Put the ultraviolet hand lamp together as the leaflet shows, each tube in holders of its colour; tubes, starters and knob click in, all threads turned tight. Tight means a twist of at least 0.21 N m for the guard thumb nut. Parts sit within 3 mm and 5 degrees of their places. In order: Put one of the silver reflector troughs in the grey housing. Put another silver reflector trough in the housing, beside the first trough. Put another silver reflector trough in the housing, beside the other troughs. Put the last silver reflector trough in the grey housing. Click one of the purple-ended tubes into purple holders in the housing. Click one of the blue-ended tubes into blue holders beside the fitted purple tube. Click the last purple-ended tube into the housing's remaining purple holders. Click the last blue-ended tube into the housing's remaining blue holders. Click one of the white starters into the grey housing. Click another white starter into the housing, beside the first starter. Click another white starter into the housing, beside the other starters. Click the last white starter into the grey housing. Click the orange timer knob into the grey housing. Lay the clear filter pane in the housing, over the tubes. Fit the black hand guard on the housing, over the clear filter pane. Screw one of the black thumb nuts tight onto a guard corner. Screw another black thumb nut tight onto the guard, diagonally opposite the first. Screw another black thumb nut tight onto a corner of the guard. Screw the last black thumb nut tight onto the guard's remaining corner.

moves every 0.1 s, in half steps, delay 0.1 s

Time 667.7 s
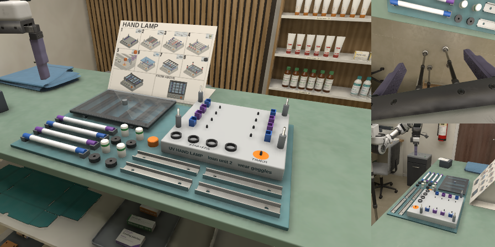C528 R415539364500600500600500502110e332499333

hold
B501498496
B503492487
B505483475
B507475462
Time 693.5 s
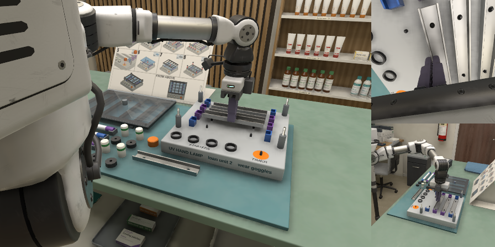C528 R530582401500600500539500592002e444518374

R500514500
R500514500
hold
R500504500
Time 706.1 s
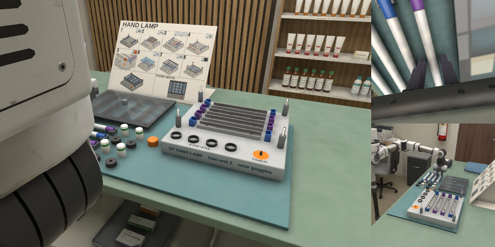C528 R422594417500600500538500592021e385530335

hold
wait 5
R499502498
hold
hold
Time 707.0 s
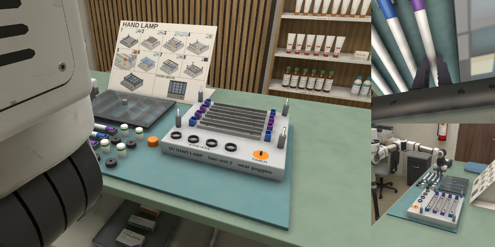C528 R422594417500600500538500592015e385530335

hold
R500478500
R500454500
R500426500
R502414499
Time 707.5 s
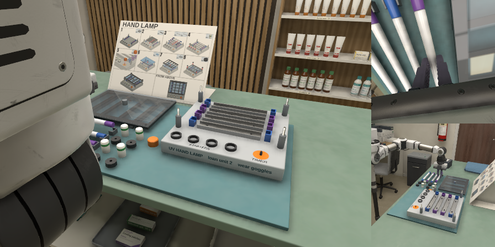C528 R422588417500600500538500592015e385528334

R510406499
R524412500
R554436501
R585464500
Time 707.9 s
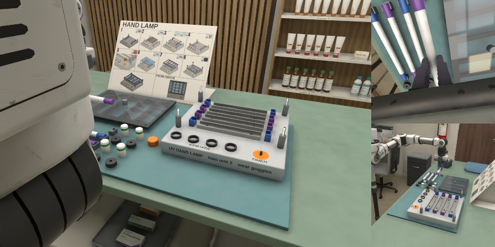C528 R425569417500600500538500592015e387518334

R605486498
R612496497
R615500498
R615500498
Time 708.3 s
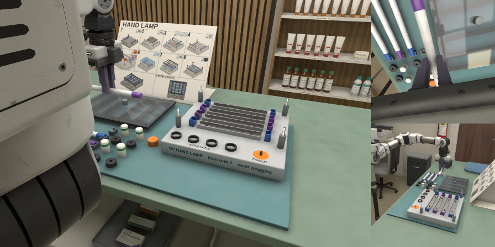C528 R447566417500600500538500592015e393515342

R613502499
R613502499
R615500498
R615500498
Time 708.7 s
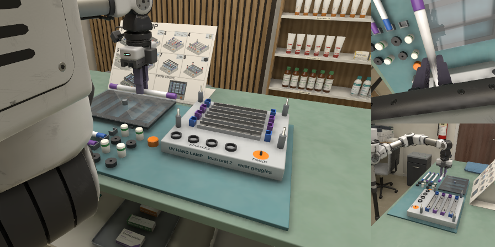C528 R471567416500600499538501592015e404513352

R613500499
R613500499
R615500498
R615502498
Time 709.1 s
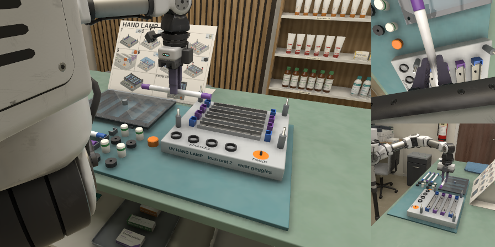C528 R494567416500600499538501592015e418512363

R615502498
R613500499
R613502499
R609508497
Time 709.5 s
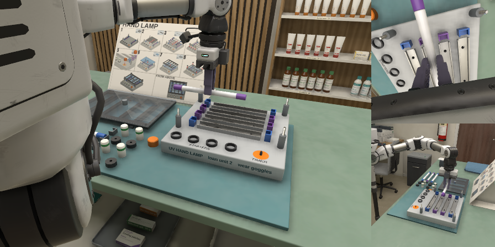C528 R518567415500600499538501592015e437512371

R588526497502502499500
R562542498
R533552501
R516546500
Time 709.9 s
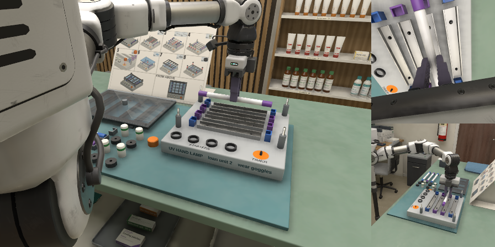C528 R534573415500600500539500592015e452515375

R503530500
hold
hold
hold
hold
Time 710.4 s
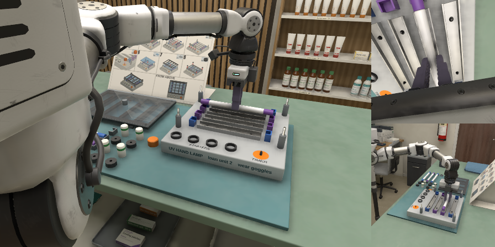C528 R535578415500600500539500592015e454519376

R504502499497500497500
R506506498496498493500
R503510500
R497512503
R496514501501500502500
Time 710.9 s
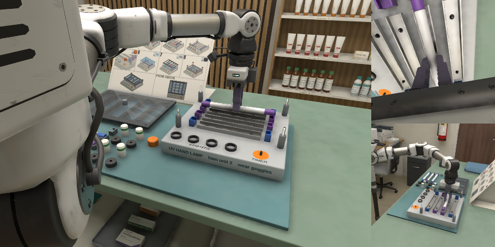C528 R536579415504600498538500592015e453520376

R497514500501500504500
R498518501502500506500
R500520500
R500522500501500502500
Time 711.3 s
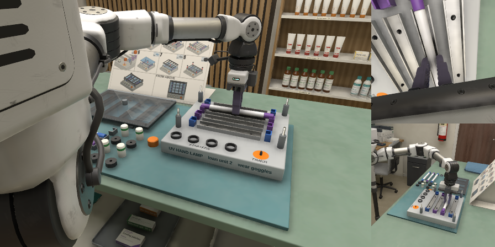C528 R536582415501600499538500592015e454521376

R498528501
hold
hold
R498520501
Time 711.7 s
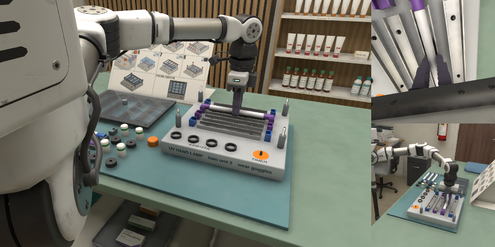C528 R536582415501600500538499592015e454521376

R498510501
R498502501
R498494501
hold
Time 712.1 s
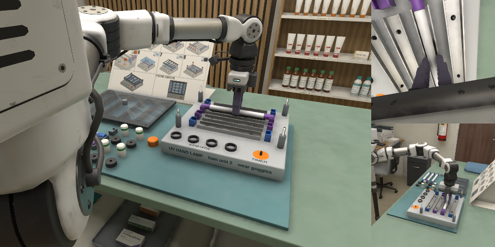C528 R536582415501600500538500592015e454520376

R498494501
hold
hold
R498494501498500501512
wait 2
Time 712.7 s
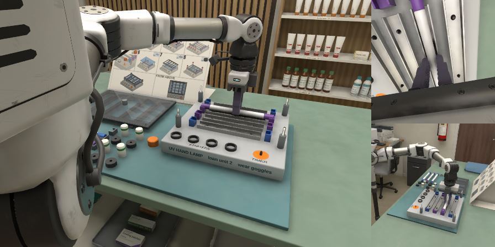C528 R536582415501600499538500592015e454520376

hold
hold
hold
R500488500
R497468500
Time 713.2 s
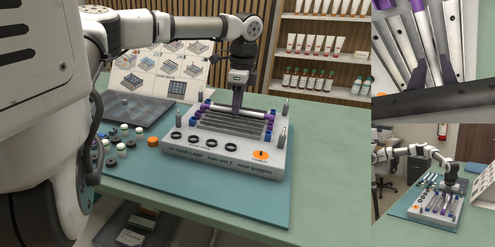C528 R536581415500600499538501592027e454520376

R483452499
R458450497
R428464497
R404486494500500500500
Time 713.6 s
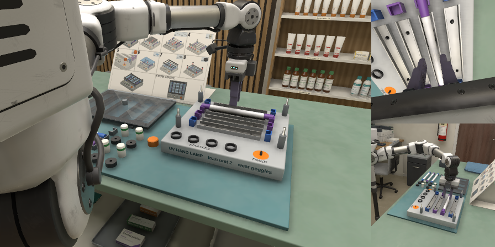C528 R530572414500600499538501592027e447515374

R391500494
R388506494
R387506493
R387506493
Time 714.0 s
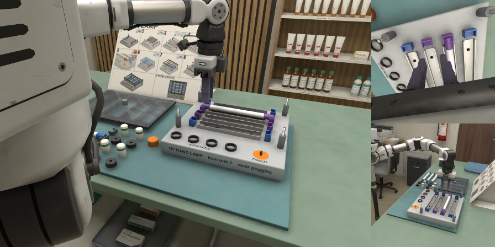C528 R511571413501600500538500592027e431514369

R386504494
R388506494
R388506494500500500503
R387506493
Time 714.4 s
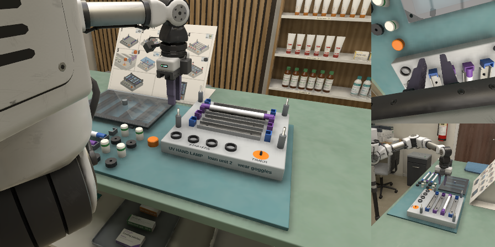C528 R488573412501600500538500592027e413515360

R387504493
R387504493
R388504494
R388506494
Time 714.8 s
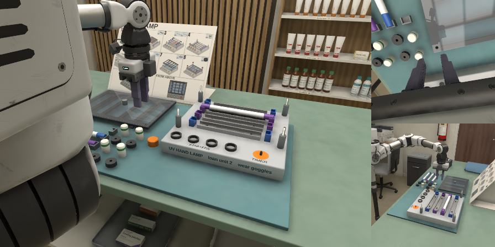C528 R464573411501600500538499592030e398516348

R386506494
R386506494
R387504493
R389506491
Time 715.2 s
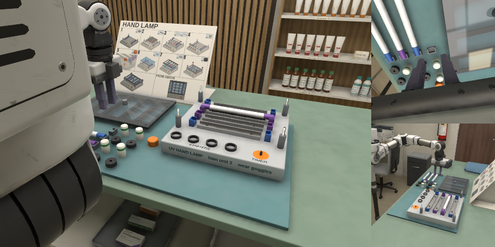C528 R441575409501600500538499592030e388518335

R401518494
R424538495
R453550498
R476550500
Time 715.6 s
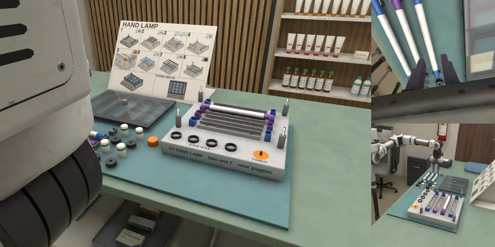C528 R421579408501600500538500592030e382521326

R492538499
hold
R500504500
hold
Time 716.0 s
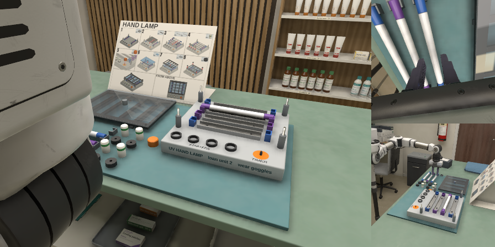C528 R418586408501600500538500592030e381525325

hold
R503516500
R506530500e501520507
R506538500e500528506
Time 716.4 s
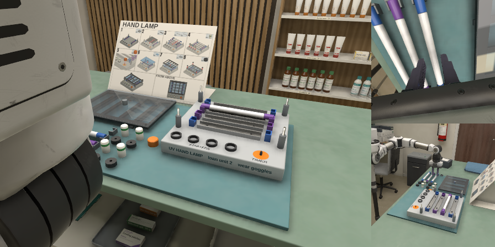C528 R418588408501600500538500592030e381525325

R502534499
R499522498
hold
hold
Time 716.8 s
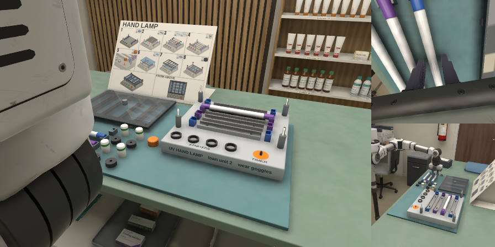C528 R419594408501600500538500592030e381530326

R500498500498500501470
hold
hold
hold
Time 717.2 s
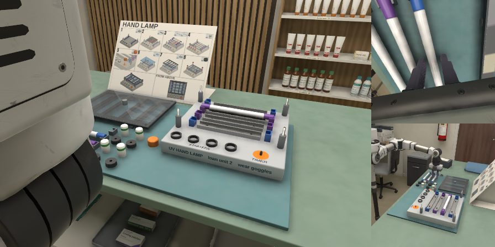C528 R419594408500600499538500592021e381529326

hold
hold
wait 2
R500478500
R500454500
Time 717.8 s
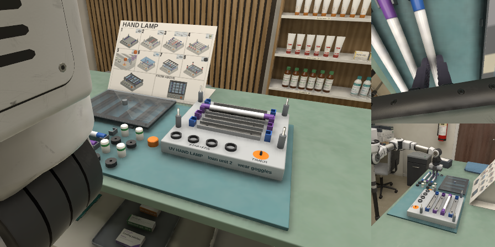C528 R419593408500600499538501592015e381529326

R500428500
R503416500
R508408501
R521414503
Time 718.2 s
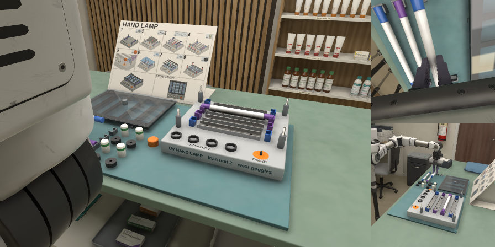C528 R419576408500600500538500592015e382520326

R550436509
R581460514
R601482515
R610494516
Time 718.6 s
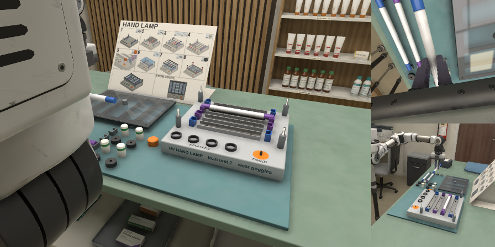C528 R431566410500600499538501592015e385515330

R612502516502502499500
R612502516
R611502517
R611500517
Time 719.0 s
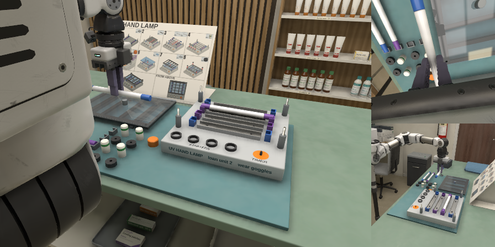C528 R454566413500600500539500592015e394514342

R612502516
R612500516
R611500517
R611500517
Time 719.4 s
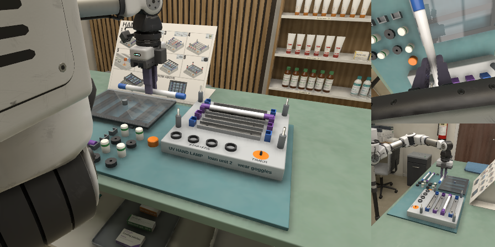C528 R480566417500600499539500592015e411513358

R612502516
R612502516
R612500516
R611500517
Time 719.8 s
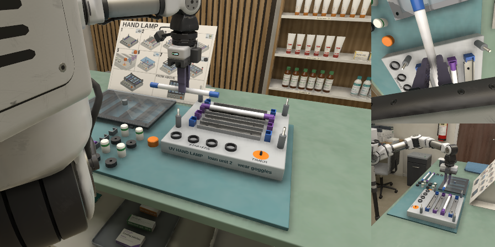C528 R500567420500600499539501592015e424513366

R611500517
R611502517
R611504514
R605510514
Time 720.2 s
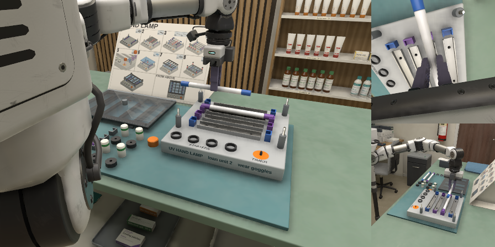C528 R523567423500600499539501592015e445514373

R586526513
R560542511
R532550506
R513546502
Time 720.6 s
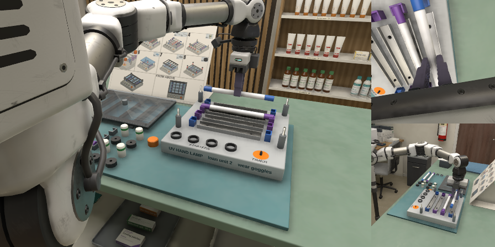C528 R539573425500600499539501592015e463517376

R503528500
hold
hold
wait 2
R502502499499498496500
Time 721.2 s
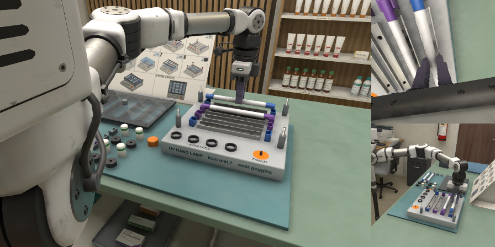C528 R540578426500600500539500592015e464521376

R504506499496498493500
R502510499
R498512501
R497514500501500502500
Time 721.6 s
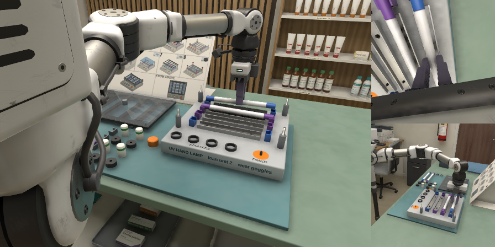C528 R540579425504600498538500592015e463522377

R498514501501500504500
R498518501502500506500
R500520500
R500520500501500502500
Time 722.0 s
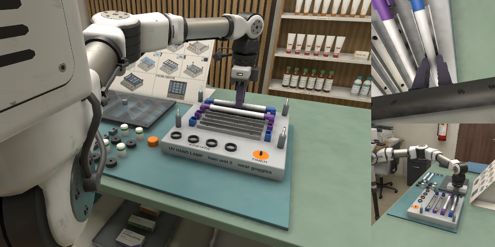C528 R540582425501600499538501592015e464523377

R500526500
R498528501
R498526501
R498518501
